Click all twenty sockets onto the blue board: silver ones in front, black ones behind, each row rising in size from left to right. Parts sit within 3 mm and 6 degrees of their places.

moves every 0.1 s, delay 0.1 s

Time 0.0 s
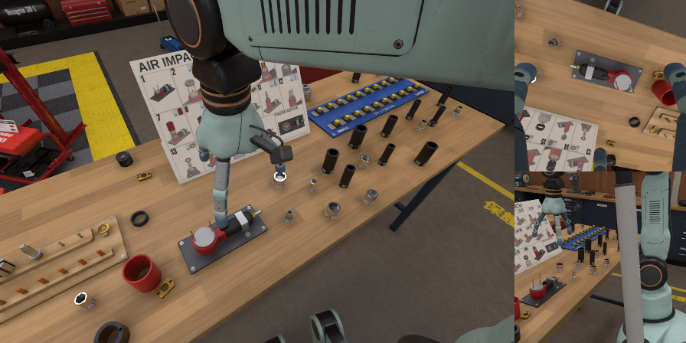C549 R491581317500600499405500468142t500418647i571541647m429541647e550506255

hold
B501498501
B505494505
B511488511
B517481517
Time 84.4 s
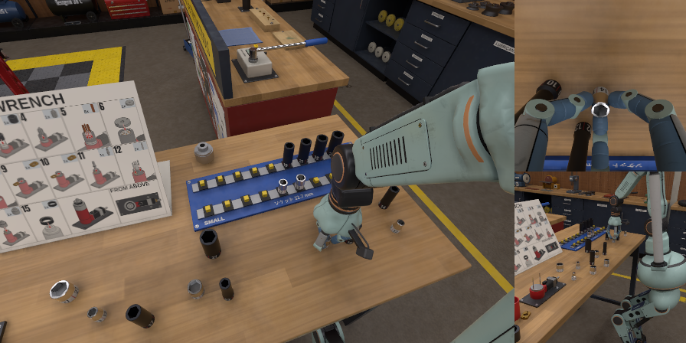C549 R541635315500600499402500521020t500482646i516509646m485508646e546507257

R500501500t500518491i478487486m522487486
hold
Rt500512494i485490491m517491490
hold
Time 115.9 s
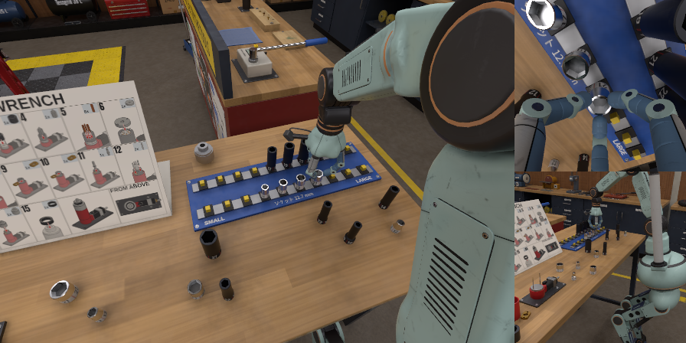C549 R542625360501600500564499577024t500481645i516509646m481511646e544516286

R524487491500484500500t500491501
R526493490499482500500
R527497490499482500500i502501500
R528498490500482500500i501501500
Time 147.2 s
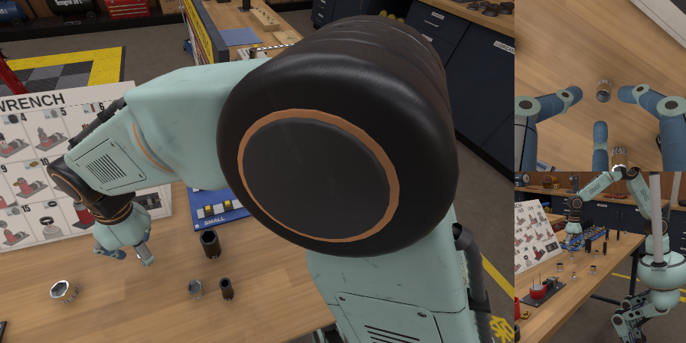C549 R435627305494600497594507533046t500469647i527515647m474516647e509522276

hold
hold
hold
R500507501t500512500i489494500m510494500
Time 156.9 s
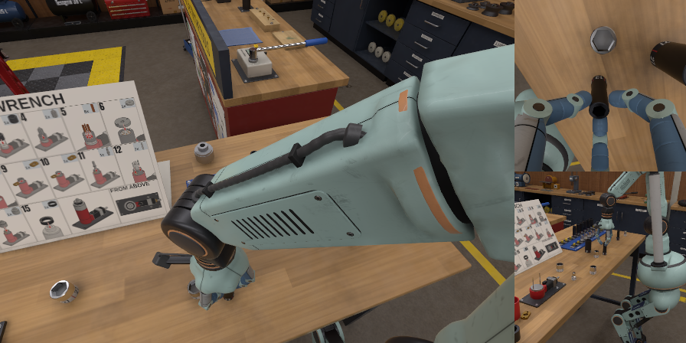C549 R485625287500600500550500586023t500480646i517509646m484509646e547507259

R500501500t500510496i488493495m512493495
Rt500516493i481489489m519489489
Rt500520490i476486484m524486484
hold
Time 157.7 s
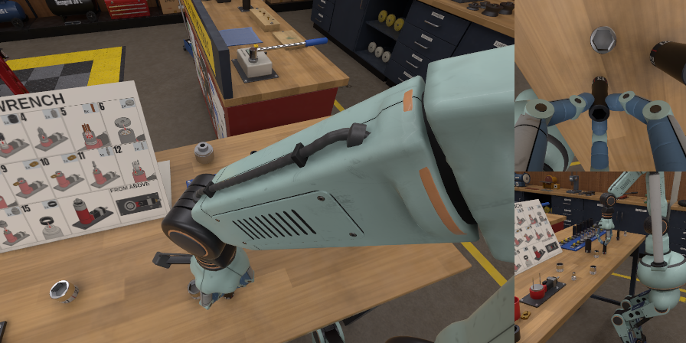C549 R485623287500600500550500586014t500484645i512508645m487507645e547507259

R501460515500503500500
R501463528500505500500
R500473539500507500500
R500485548500508500500i479486485m524488484
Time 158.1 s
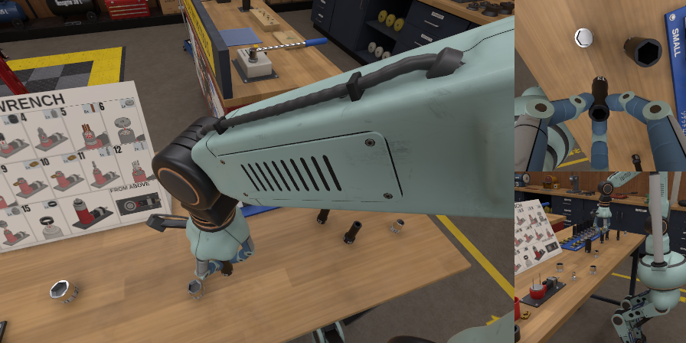C549 R485608296499600500555501583014t500484645i512508645m487507645e552506255

R501493552501508500500
R501498553501508499500
R501500552501508499500
R500502553501508500500
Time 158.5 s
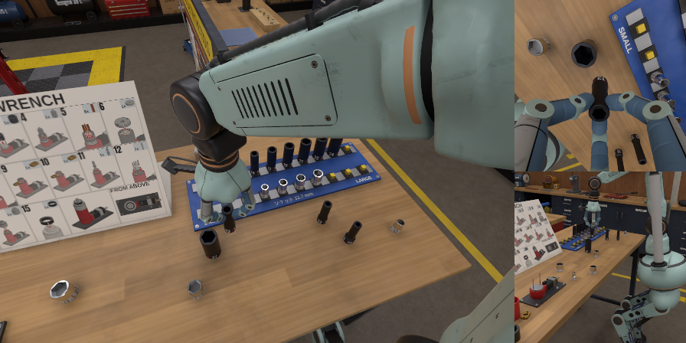C549 R485605318499600500565501576014t500484645i512508645m487507645e544507261

R500502553501508500500
R501502554501508500500
R501502553501508500500i480485485
R501503553501507500500
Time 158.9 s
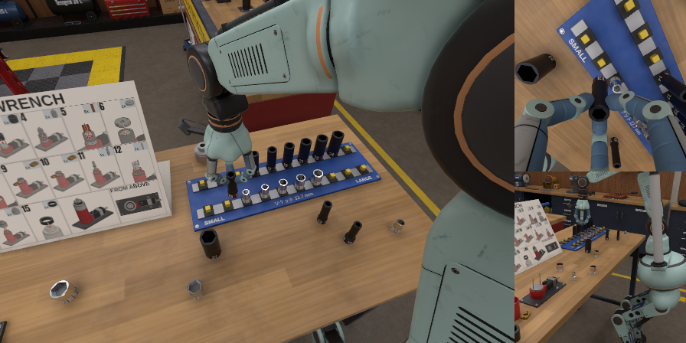C549 R486605341499600500574501568014t500484645i512508645m487507645e535512273

R500506552501506499500
R500512545501504499500
R500517536
R500518521
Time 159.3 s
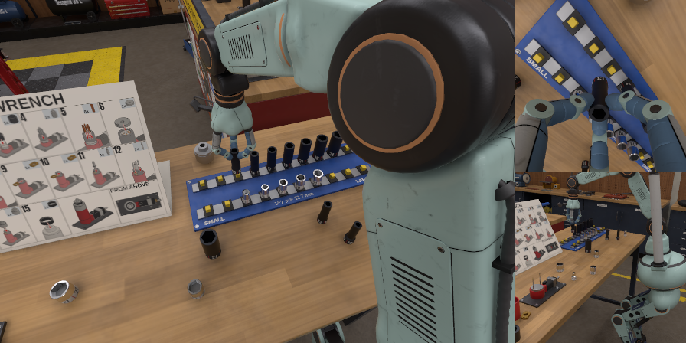C549 R486609361500600499579500562014t500484645i512507645m487507645e529520288

R500517509
R499510501
hold
hold
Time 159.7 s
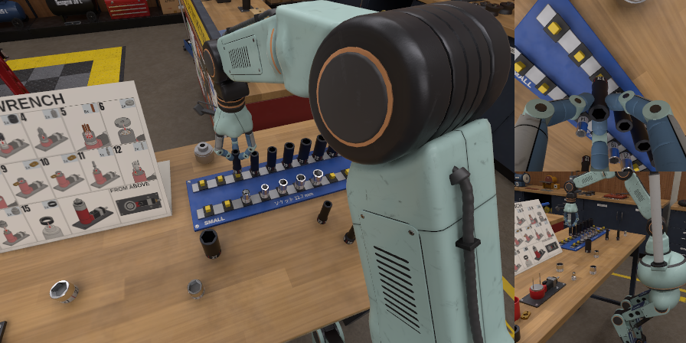C549 R486615365500600500579500562014t500484645i512507645m487507645e526524293

hold
R501500500500499501500
R501502501
R500503501499498500500
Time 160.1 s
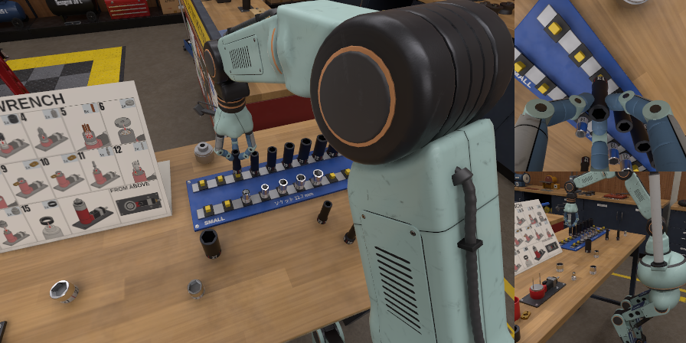C549 R486615366499600500578500563014t500484645i512507645m487507645e527524293

R499504501499497500500
R500504501i480485485m524489484
R501505500
R500505500
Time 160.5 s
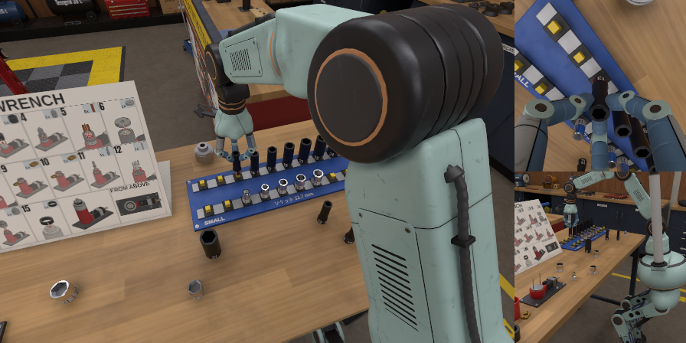C549 R486617366499600499576501565014t500484645i512507645m487507645e526525294

R500505500
R500505500
R500506500
R500507500
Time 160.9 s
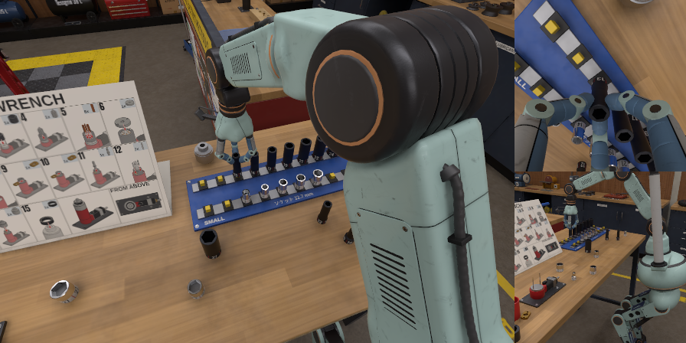C549 R486619366499600500576501565014t500484645i513507645m487507645e526525295

R500508500
R500509500
R500510500
R500511500
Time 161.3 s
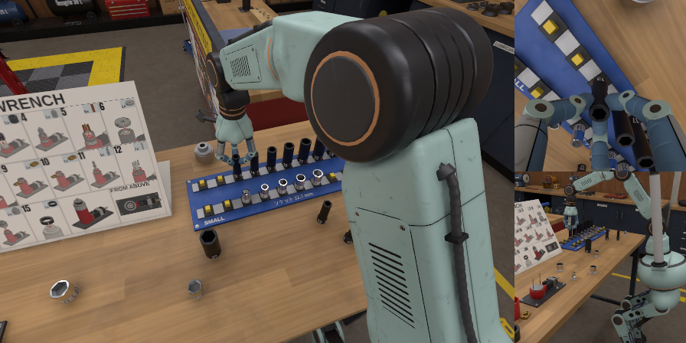C549 R486621366499600500576501565014t500484645i513507645m487507644e526525295

R500510500
R500513500
R499500501500500500500t500518490i478487485m522487485
R500500500
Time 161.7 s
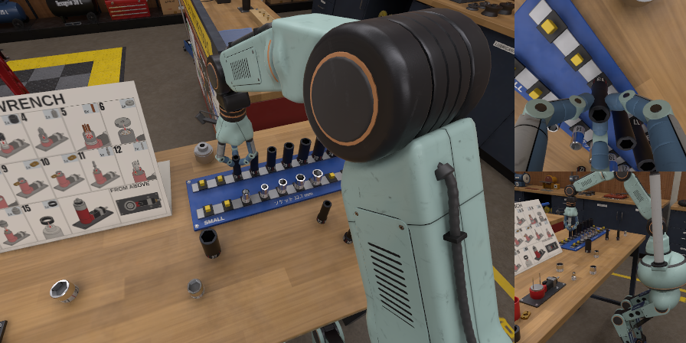C549 R486621366498600500576501565014t500484645i513507644m488507644e525526296

hold
R500501500
hold
hold
R500499500499500500500
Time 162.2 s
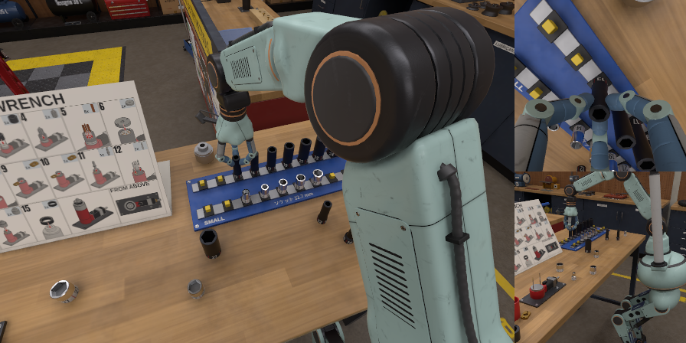C549 R486621366499600500576501565014t500484645i513507644m487507644e526525295

R500498500
hold
R500498500
hold
Rm523488484
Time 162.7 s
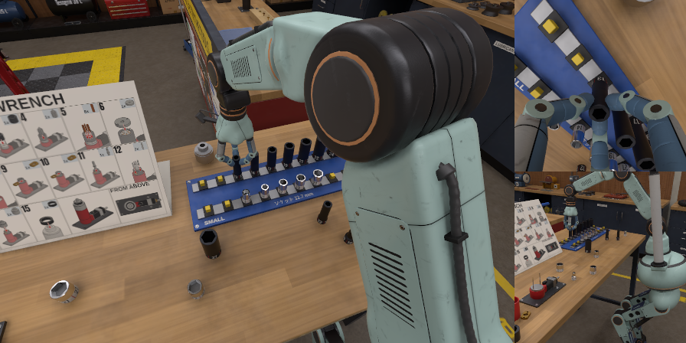C549 R486621366499600499576502565014t500484645i513507644m487507644e526526295

Rt500514493i483489489m518491489
Rt500505498i494496497m507497497
R500497500t500499500i501500500m499500500
R500489500501500499500t500497500i503502500m497501500
R499479498501499499500t500495500i504502500m496502500
R497474485500496500500t500483500i515509501m485509501
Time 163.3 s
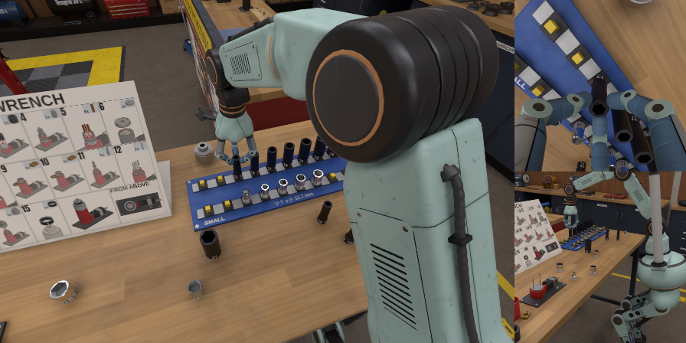C549 R486617366499600500576500565020t500481646i515508645m485508645e526525294

R494475472500491500500m485509501
R491483460500486499500t500489500
R489494453500483499500
R488502451500481499500i503501500
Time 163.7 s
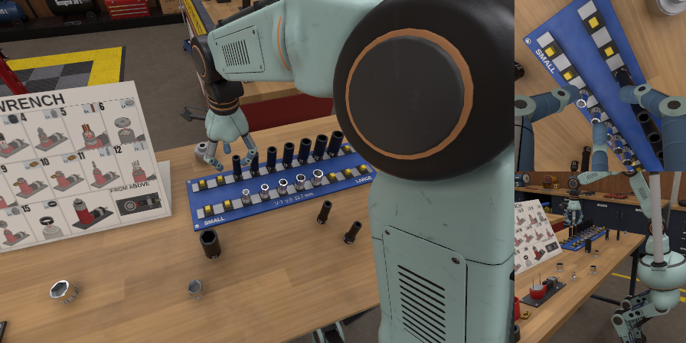C549 R483609353500600501565500576052t500465646i528516646m471516646e529519285

R488505451499481500500
R489506451499482500500
R489507451499482500500
R489507452499481500500
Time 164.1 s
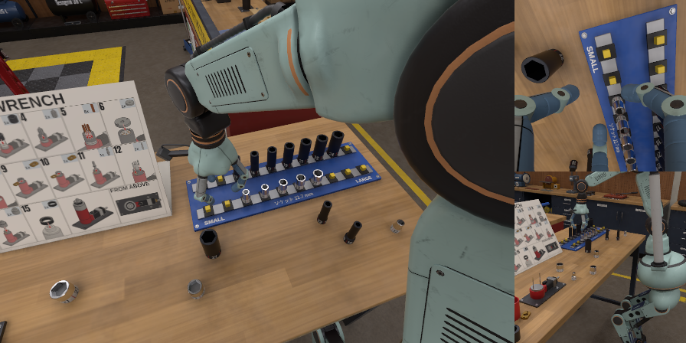C549 R478611331500600501541499591054t500465646i530517646m469517646e532513274

R489507451499481500500
R489507451499482500500
R488507452499482500500
R488510453499482500500
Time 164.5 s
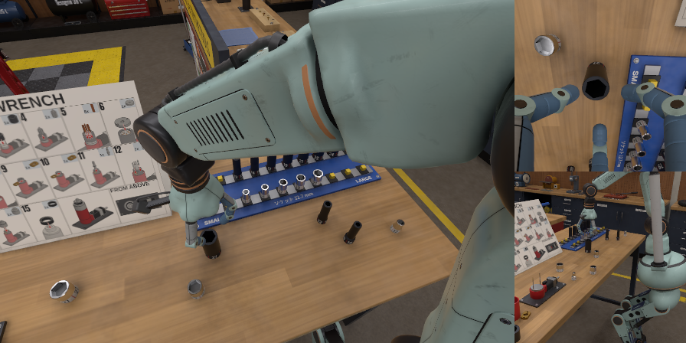C549 R473614310500600501514499599054t500465646i530517646m469517646e536510267

R489514454499484501500
R491520460499490501500m500500501
R493525469
R495525482
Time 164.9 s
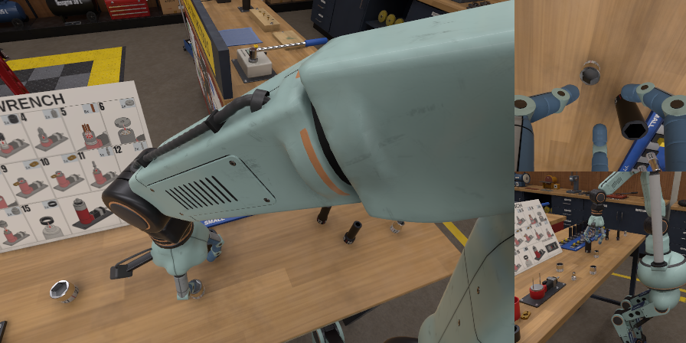C549 R469621292500600501495499600054t500465646i530517646m469517646e536509264

R498520494499500500500
R500510499
R500503500
hold
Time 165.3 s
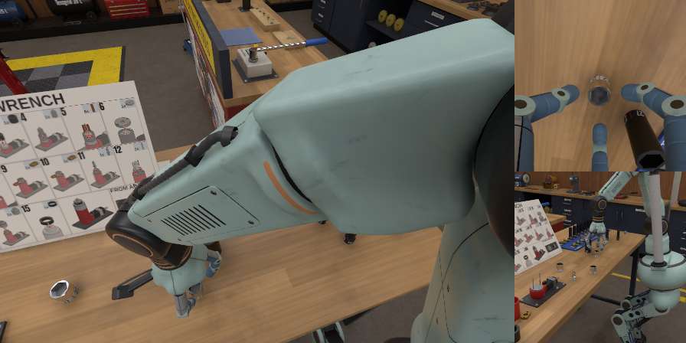C549 R468628288500600500495500600054t500465646i530517646m469517647e532510266

hold
R500508500t500511501i490495501m511494500
R500516500
R499518500t500511500i490495500m512494499
R499516500t500503499i496498498m505497498
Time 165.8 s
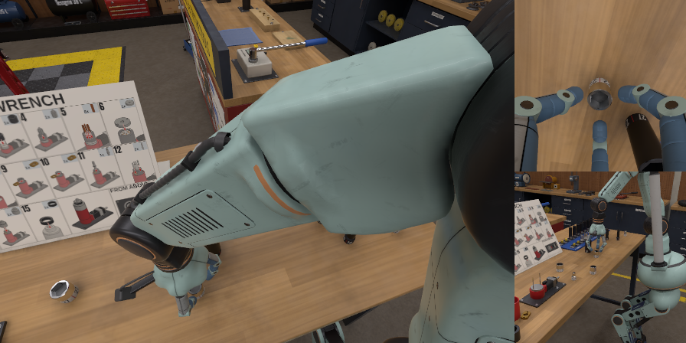C549 R468631288500600500495500600040t500473647i525514647m476514647e530511267

R500510500t500511496i487492494m514492494
Rt500518492i478487488m522487488
R500501500t500515494i484491492m517490491
Rt500515493i484490491m517490491
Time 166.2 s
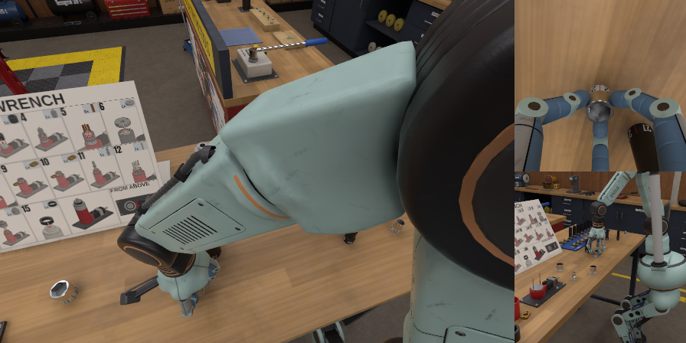C549 R468636288500600500495500600026t500478646i518511645m483510645e527512268

Rt500516493i483489491m518490490
hold
hold
R500491500i483489490
R501479501i483488490
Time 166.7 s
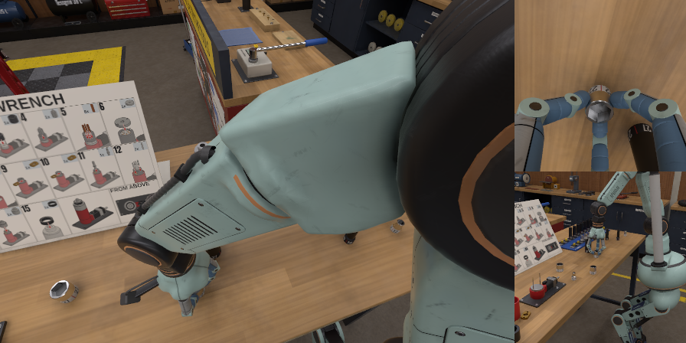C549 R468636288500600500495500600025t500479646i517511645m483509645e527512268

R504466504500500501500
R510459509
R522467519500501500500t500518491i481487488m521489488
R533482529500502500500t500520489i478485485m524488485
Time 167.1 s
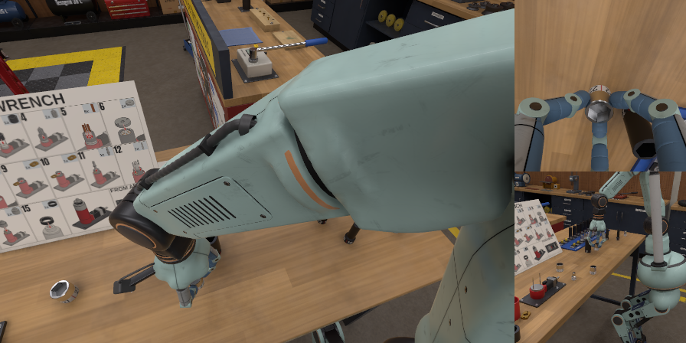C549 R470623290499600500495500600024t500479646i517510645m483509645e537509264

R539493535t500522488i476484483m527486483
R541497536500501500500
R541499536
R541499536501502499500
